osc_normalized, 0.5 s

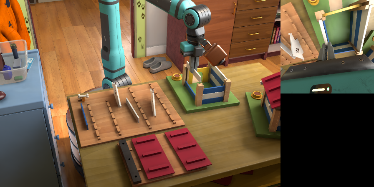R 574 129 147, 6 -2 -100, 25 97 0, 5. Camera 1525 -630 839, -73 39 -56, 47 88 -1

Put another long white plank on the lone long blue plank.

[-0.006, 0.000, -0.079, 0.024, 0.062, 0.000, 1.00]
